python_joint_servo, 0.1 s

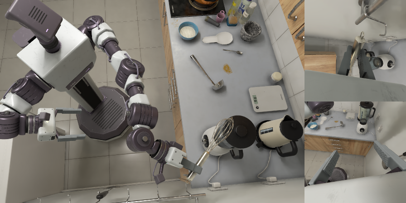R joints 123 72 -54 144 -66 26 -56, 375 -164 1356, 56 64 -53, 82 -50 26, 104. L joints 105 -14 -50 30 -33 -72 -7, 813 -21 1413, 90 24 -35, -34 -9 -94, 20. Torso joints 789. Camera 684 -117 2120, -19 24 -95, 77 64 1
right.servo_j([2.152, 1.260, -0.950, 2.514, -1.152, 0.450, -0.975])
right.gripper.move(0.104)
left.servo_j([1.828, -0.237, -0.873, 0.530, -0.568, -1.251, -0.123])
left.gripper.move(0.020)
torso.move(0.789)

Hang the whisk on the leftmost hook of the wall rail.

right.servo_j([2.151, 1.259, -0.951, 2.513, -1.153, 0.448, -0.976])
left.servo_j([1.780, -0.224, -0.914, 0.569, -0.554, -1.245, -0.098])
left.gripper.move(0.000)
